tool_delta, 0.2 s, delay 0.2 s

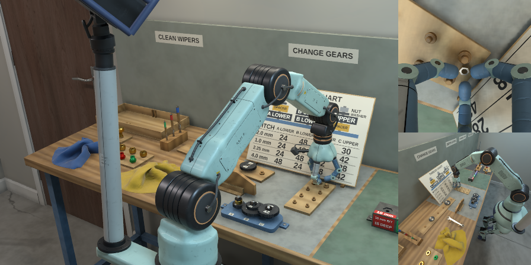R 357 842 1431, 0 100 -1, 58 1 81, 19, tips 0 -18 133, 15 9 132, -15 9 133. Base. Camera 863, -3 40 91, 100 7 0

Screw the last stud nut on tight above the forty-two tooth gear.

R500500512500500501489t500506499i496498500m505497499
